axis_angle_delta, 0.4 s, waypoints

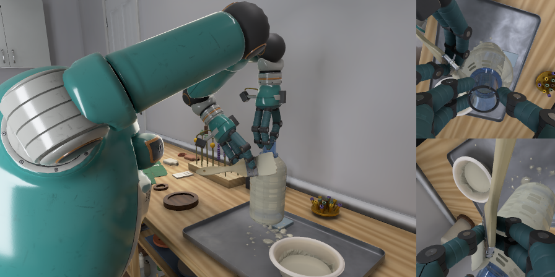R 410 22 227, 48 -46 -75, -1 85 -53, 1, tips 0 -7 145, 12 12 147, -12 10 146. L 470 44 278, 0 0 -100, 78 63 0, 25, tips 0 21 145, 12 -20 146, -12 -22 146. Base. Camera 160 -648 447, 21 96 -21, 98 -22 -3

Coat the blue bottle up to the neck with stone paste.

right position: -0.2 1.0 0.0; rotation: -0.02 0.00 -1.00 7.1; gripper: 0.0; thumb: 0.0 2.8 -1.8; index: 0.0 -2.5 -1.3; middle: 0.0 -2.3 -1.2
left position: -0.1 -0.2 0.4; rotation: 0.00 0.01 1.00 50.4; gripper: 1.1; thumb: 0.0 -3.0 -1.4; index: 0.0 2.3 -0.9; middle: 0.0 2.6 -1.1
base: 0.0 0.0 0.0
